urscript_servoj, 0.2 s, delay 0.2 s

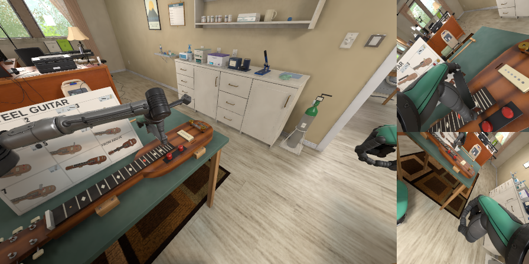R joints -13 65 51 108 103 -96 -43, 369 -441 1009, 1 1 -100, 63 78 1, 0, tips 17 40 106, 19 52 108, 7 44 68, -10 41 60, -22 40 54. L joints 94 40 -86 104 44 -100 98, 573 168 948, 8 7 -99, -78 -62 -10, 96, tips 16 18 119, 22 -119 118, 4 -112 123, -15 -122 114, -28 -103 103. Torso joints 224. Base. Head 0 30. Camera 156 0 1286, 78 0 -62, 0 -100 0
servoj([-0.2296, 1.1278, 0.8930, 1.8924, 1.7951, -1.6735, -0.7502]) # right
rq_move(255) # right
set_thumb([0.017, 0.040, 0.106]) # right
set_index([0.019, 0.052, 0.108]) # right
set_middle([0.007, 0.044, 0.068]) # right
set_ring([-0.010, 0.041, 0.060]) # right
set_little([-0.022, 0.040, 0.054]) # right
servoj([1.6443, 0.6910, -1.5097, 1.8101, 0.7758, -1.7381, 1.7129]) # left
rq_move(0) # left
set_thumb([0.016, 0.018, 0.119]) # left
set_index([0.022, -0.119, 0.118]) # left
set_middle([0.004, -0.112, 0.123]) # left
set_ring([-0.015, -0.122, 0.114]) # left
set_little([-0.028, -0.103, 0.103]) # left
set_torso([0.224])
set_base([0.000, 0.000, 0.0000])
set_head([-0.0005, 0.5239])

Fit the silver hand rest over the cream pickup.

servoj([-0.2300, 1.1266, 0.8931, 1.8931, 1.7953, -1.6736, -0.7502]) # right
set_thumb([0.018, 0.042, 0.105]) # right
set_index([0.020, 0.051, 0.107]) # right
set_middle([0.007, 0.044, 0.067]) # right
set_little([-0.021, 0.040, 0.054]) # right
servoj([1.6391, 0.3461, -1.5144, 1.4208, 0.7404, -1.7257, 1.7182]) # left
set_thumb([0.015, 0.015, 0.120]) # left
set_index([0.023, -0.119, 0.118]) # left
set_middle([0.004, -0.104, 0.125]) # left
set_ring([-0.014, -0.122, 0.114]) # left
set_base([0.000, 0.000, -0.0002])
